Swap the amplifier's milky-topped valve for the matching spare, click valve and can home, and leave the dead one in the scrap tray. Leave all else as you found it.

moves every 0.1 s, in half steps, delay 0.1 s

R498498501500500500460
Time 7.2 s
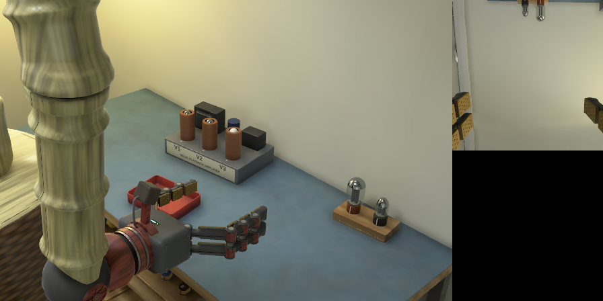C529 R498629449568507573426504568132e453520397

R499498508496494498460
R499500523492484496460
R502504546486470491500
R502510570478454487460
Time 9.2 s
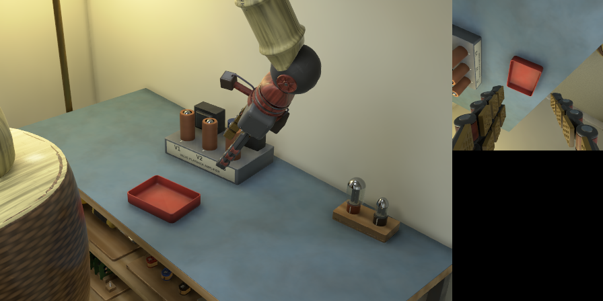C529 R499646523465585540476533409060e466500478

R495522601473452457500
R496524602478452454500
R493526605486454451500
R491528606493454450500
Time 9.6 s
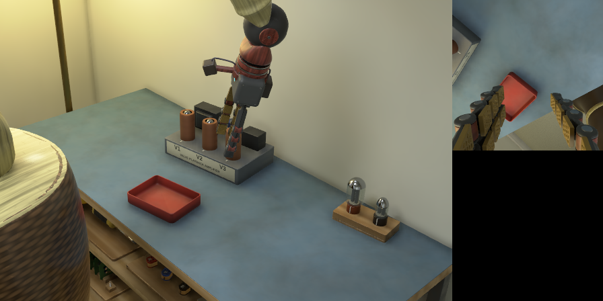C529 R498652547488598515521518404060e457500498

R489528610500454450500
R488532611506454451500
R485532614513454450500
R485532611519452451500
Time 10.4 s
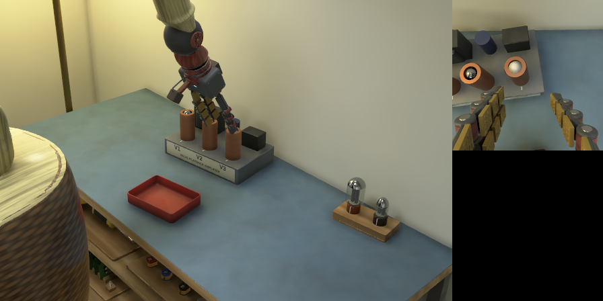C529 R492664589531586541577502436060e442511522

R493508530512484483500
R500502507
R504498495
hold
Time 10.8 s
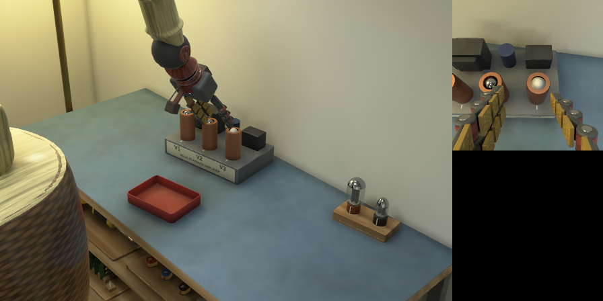C529 R491666594534581548582500442060e442514524

hold
hold
hold
R501496494
R502496493
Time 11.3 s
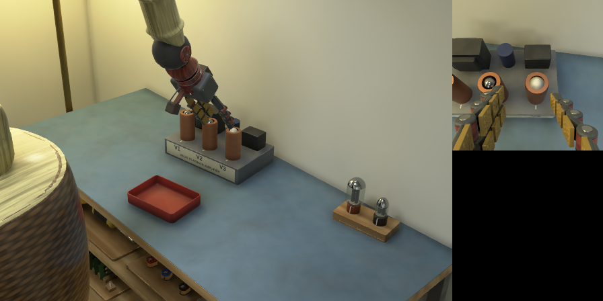C529 R491666594534581548581500442060e442514524

hold
hold
hold
R513508498
R527524503500498500500
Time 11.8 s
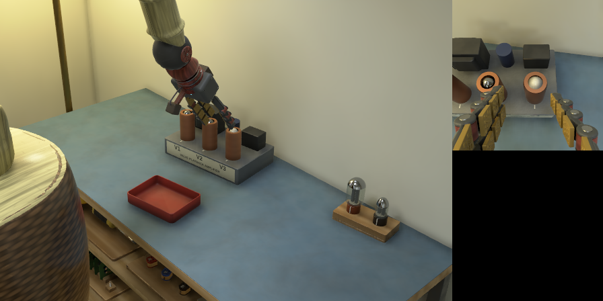C529 R492666593534581548581500442060e443515524

R537546513
R538558524
R531558529
R523548528
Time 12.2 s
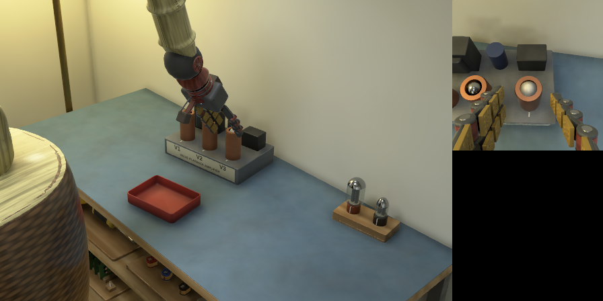C529 R499677598534581548582500443060e449526528

R515536521
R511526514
R508512507
hold
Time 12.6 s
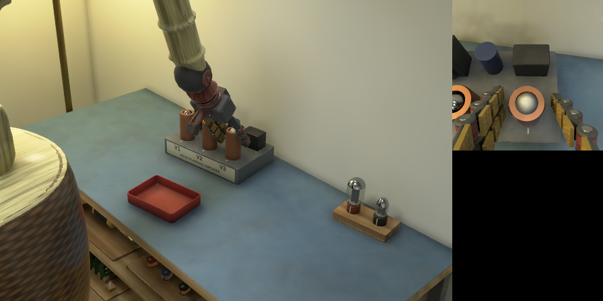C529 R502684602534581548582500443060e451533531

hold
R498498497501500502468
hold
R500498497500500500500
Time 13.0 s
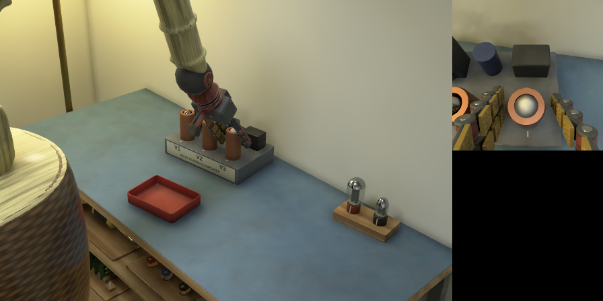C529 R502684602533581548582500443060e451533531

R500496497
hold
hold
hold
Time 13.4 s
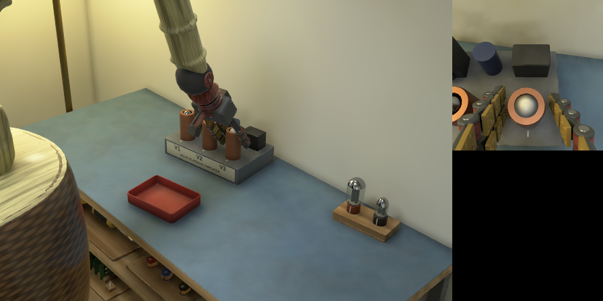C529 R502684602534581548582500443048e451533531

hold
hold
hold
hold
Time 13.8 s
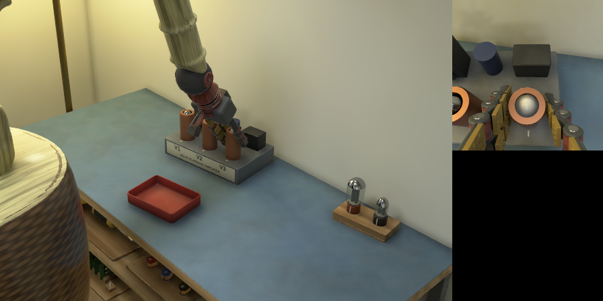C529 R502684602534581548582500443040e451533531

hold
hold
hold
R500482497
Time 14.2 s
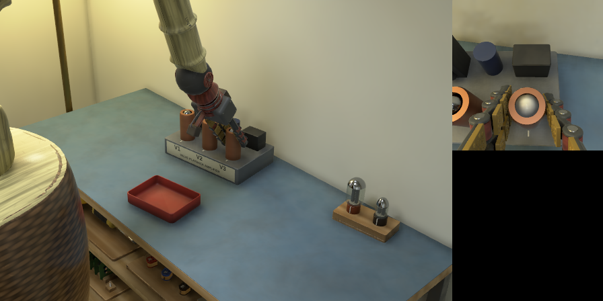C529 R502684602534581548582500443039e451533531

R500464497
R500434497
R499406496
R499392496
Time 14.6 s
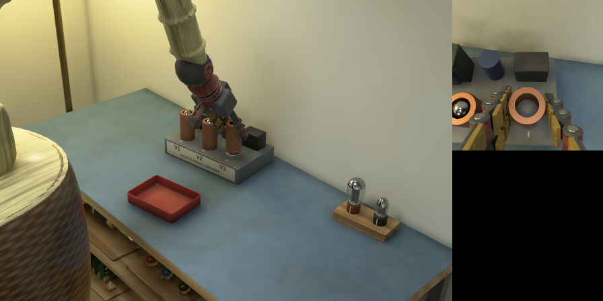C529 R502674601534581548582500443039e448524528

R498392494
R484426472
R463478443
R451528424
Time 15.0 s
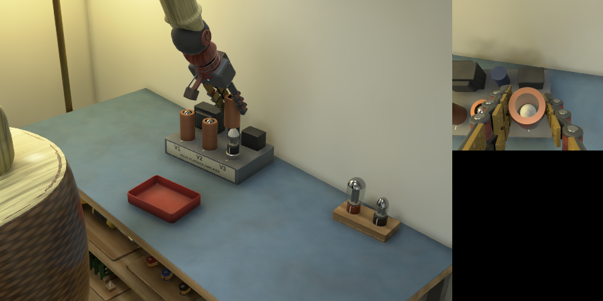C529 R498660596533581548582500443039e444512521

R454550427
R463574440
R472588456
R481600472
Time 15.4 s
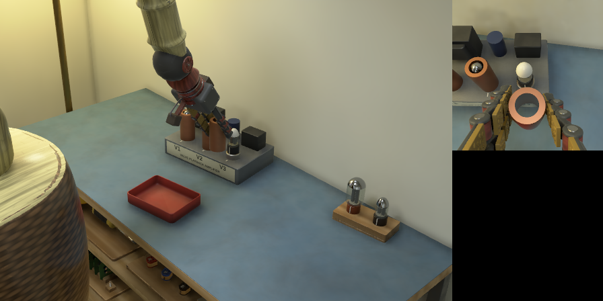C529 R490676583534581548582500443039e446519522

R490600483
R494586489
R497568492
R496546495
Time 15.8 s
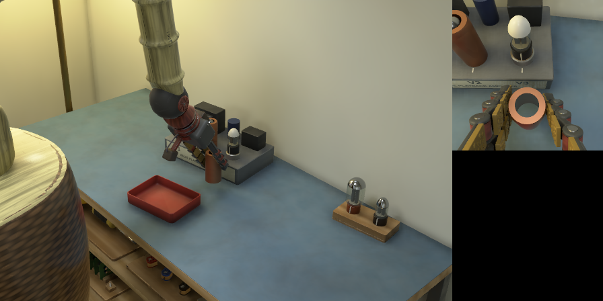C529 R489694582534581548582500443039e450534527

R498532497
R499514498
hold
hold
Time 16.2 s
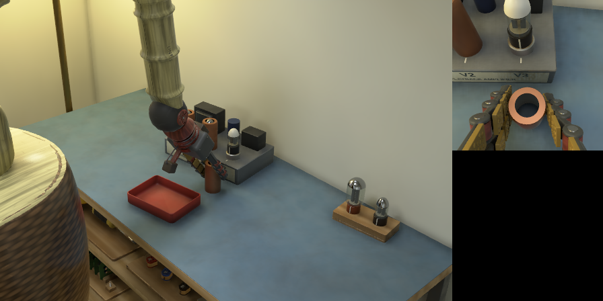C529 R489696582534581549582500443039e451538529

R500502497500500500520
hold
hold
hold
hold
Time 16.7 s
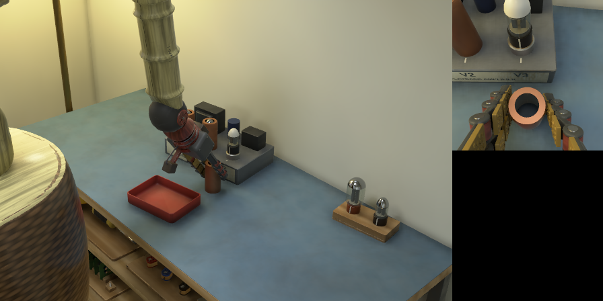C529 R489697582534581548582500443044e451539529

hold
hold
hold
R505488506
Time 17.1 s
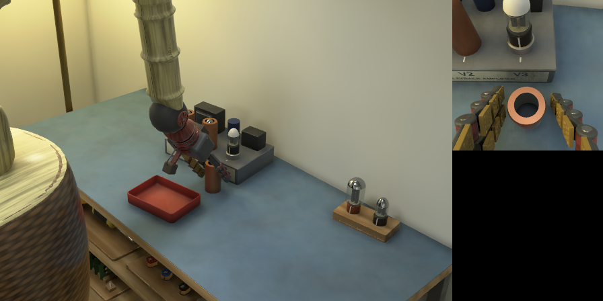C529 R489697581534581548582500443060e451539529

R513472520
R525452537
R533438551
R539436559500500500487
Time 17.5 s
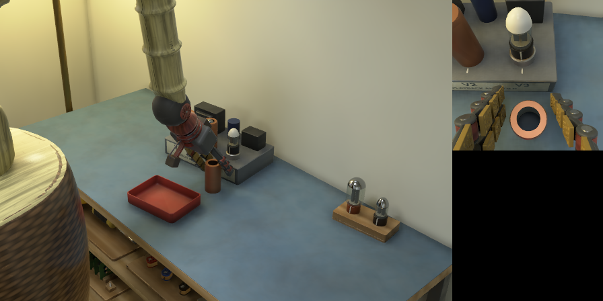C529 R493691587534581548582500443060e450534529

R539450563
R536470555
R531488545
R522496526
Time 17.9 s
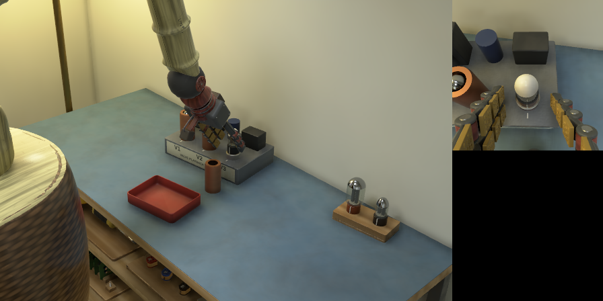C529 R501683600534581548582500443055e450532530

R510496510
hold
hold
R499496496500500500470
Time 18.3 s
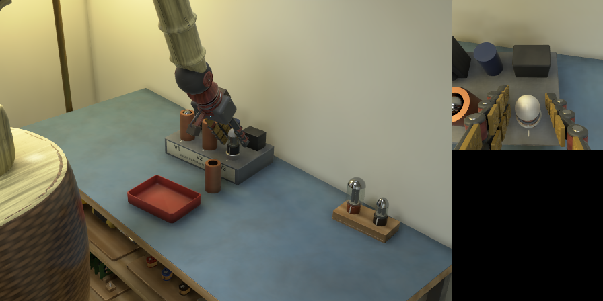C529 R502683602534581548582500443047e450532531

R500498497
hold
hold
hold
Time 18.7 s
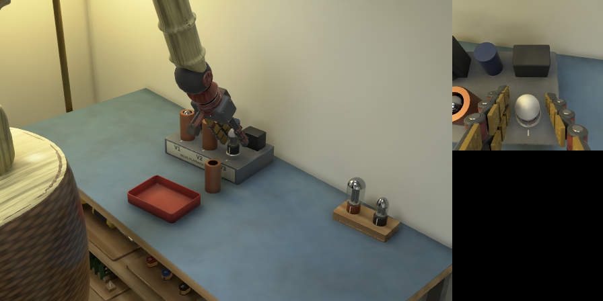C529 R502683602534581548582500443047e450533531

hold
hold
hold
hold
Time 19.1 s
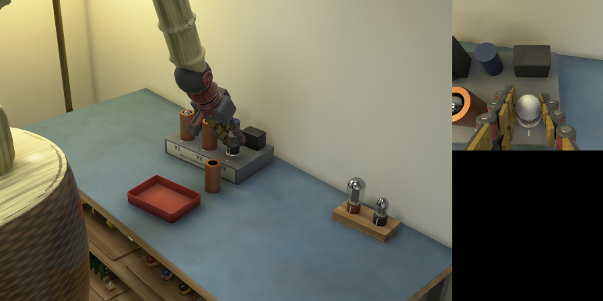C529 R502683602534581548582500443029e450533531

hold
hold
hold
hold
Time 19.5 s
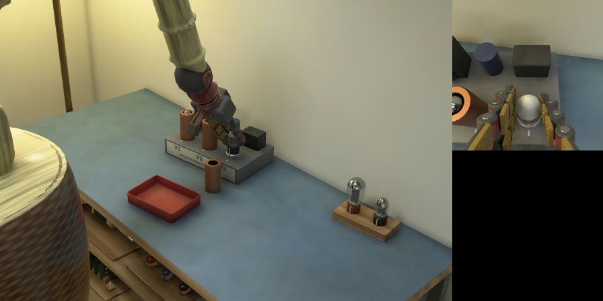C529 R502683602534581548582500443028e450533531

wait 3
R500496497
hold
hold
R500484497
R500472497
R500462497
R498462494500498500500
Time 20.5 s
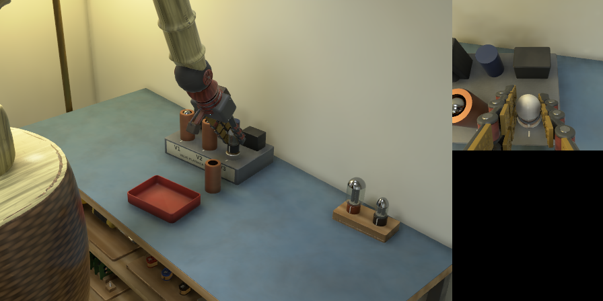C529 R502680602534581548582500443028e449529530

R488454487494492502500
R472446476488484504500
R447454455478478507500
R426476433467478509500
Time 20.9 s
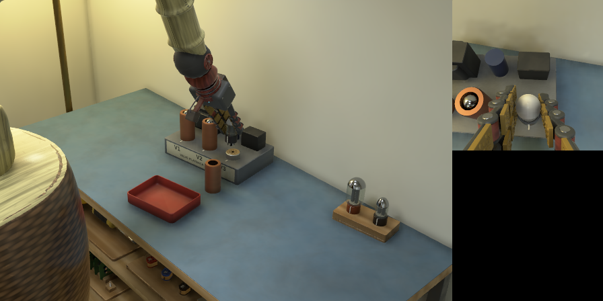C529 R498671599529584546586498449028e447519526

R414498424457482509500
R413512423449488508500
R411522424443492510500
R415526426441496514500
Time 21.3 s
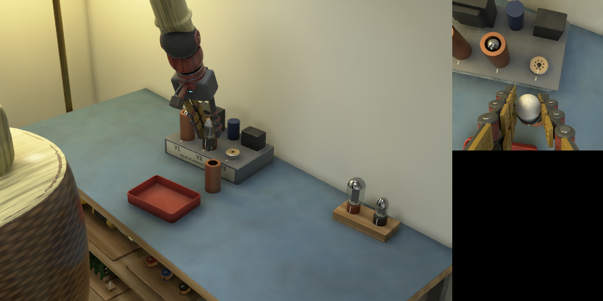C529 R480672582519597517592488462028e440512528

R420532430442500523500
R427536435444504529500
R434544442449508535500
R444548452454512539500
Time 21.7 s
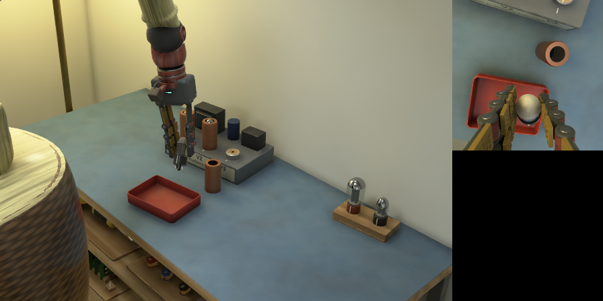C529 R466679570503598480593490464028e439519538

R461552464463514535500
R476546478473512527500
R489528488485508516500
hold
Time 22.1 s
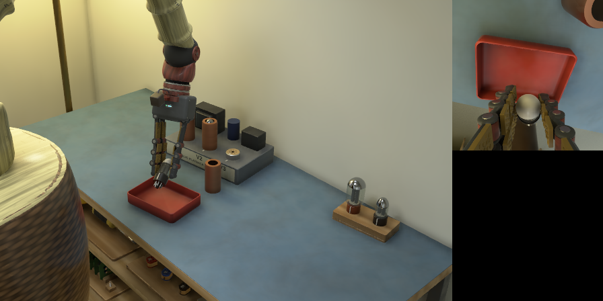C529 R461688565483590461591499459028e445535544

hold
hold
hold
R501520502
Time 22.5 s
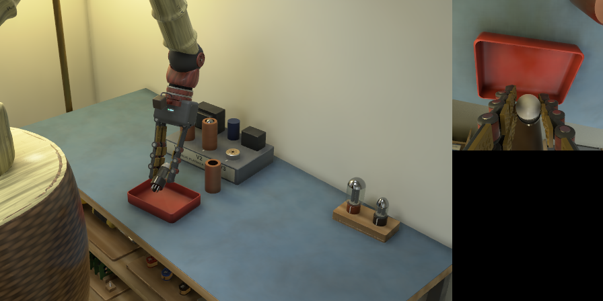C529 R460688565482590461591500458028e445535544

R501542504
R501554504
R502548506
R501536502
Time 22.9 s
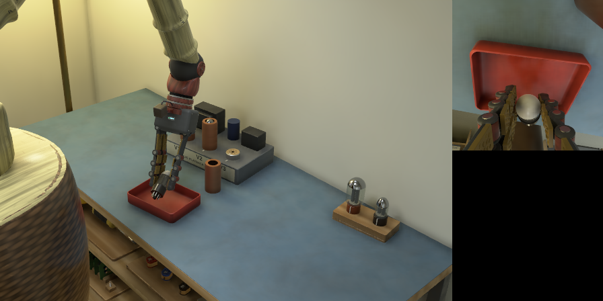C529 R461696566482590460591500458028e447544547

R499526498
R500512497500502500500
R500502497
hold
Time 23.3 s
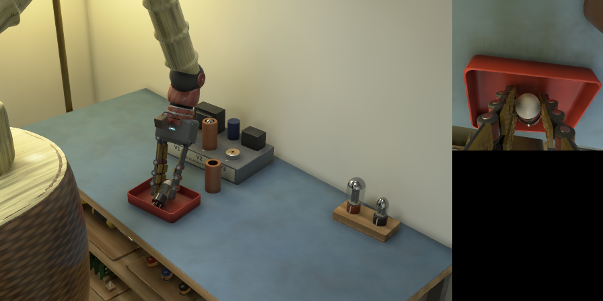C529 R461701567481590460590500457028e447548548

hold
R500500497503500500519
hold
hold
hold
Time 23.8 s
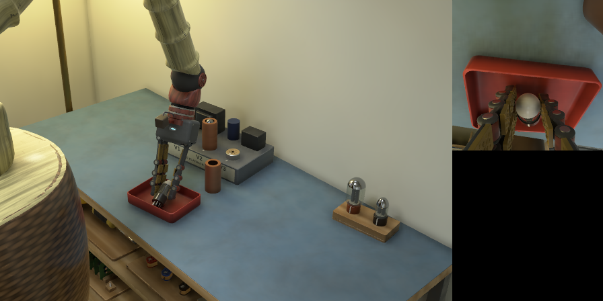C529 R461701567481590460590500457028e447548548

hold
hold
hold
hold
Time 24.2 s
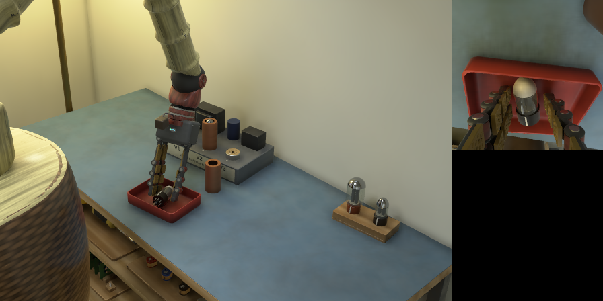C529 R461702567481590461590500457047e447548548

R500482497
R500460497
R521444492505500494500
R556448478511504484500
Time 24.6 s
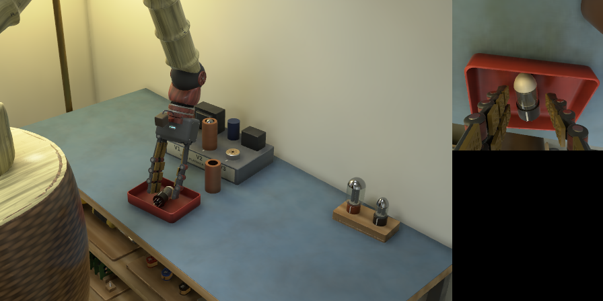C529 R462696566482591462590500457047e447542546

R591458468519508478500
R606468461522508476500
R609476462522508476500
R608480465522508476500
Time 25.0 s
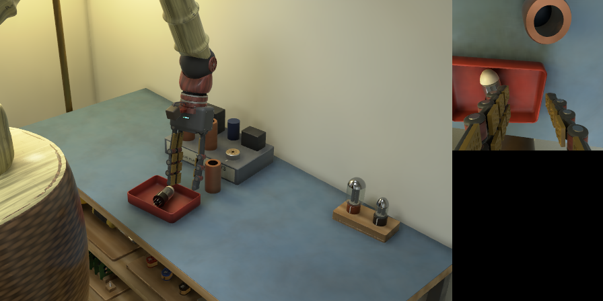C529 R478690561493596474588494452047e454530535

R608482465522510476500
R607482463522510476500
R607484463524508475500
R609484462525508477500
